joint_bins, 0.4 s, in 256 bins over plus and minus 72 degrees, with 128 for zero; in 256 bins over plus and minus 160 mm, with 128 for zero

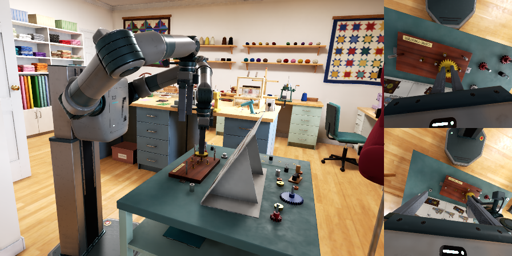R joints 121 39 -92 113 -61 96 -105, 495 -168 267, 0 0 -100, 0 100 0, 128. L joints 115 11 -116 102 -69 66 -88, 546 -14 71, 0 0 -100, -18 98 0, 16. Torso joints 620. Base. Camera 677 -1084 442, -16 96 -24, 98 18 4

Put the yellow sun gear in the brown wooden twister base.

128 128 128 128 128 128 128 255 127 128 128 128 127 128 128 0 128 128 128 128
